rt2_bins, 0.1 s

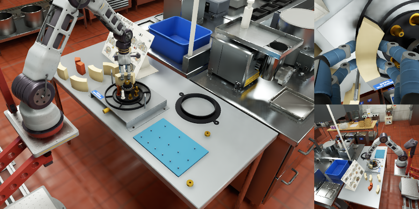R 790 87 113, -2 -1 -100, -49 -87 2, 28, tips 19 -22 145, 18 23 146, -18 23 146, -18 -21 146. Base. Camera 31 -988 1012, 52 55 -65, 74 -67 3

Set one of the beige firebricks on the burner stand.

0 128 128 128 128 128 128 194 128 128 128 128 130 128 128 129 128 128 126 128 128 128 128
